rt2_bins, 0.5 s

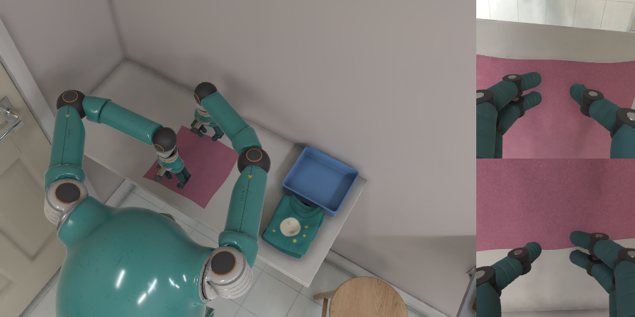R 574 72 853, 0 2 -100, 12 99 2, 29, tips 0 -24 146, 12 23 146, -12 22 146. L 369 97 855, -1 -3 -100, 11 99 -3, 29, tips 0 24 145, 12 -23 146, -12 -22 147. Base. Camera -254 -399 2280, 47 20 -86, 40 -92 1

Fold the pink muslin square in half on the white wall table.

0 128 127 105 130 127 130 195 128 128 128 128 128 128 128 128 128 130 126 105 128 128 130 196 128 128 128 128 128 128 128 128 128 128 128 128
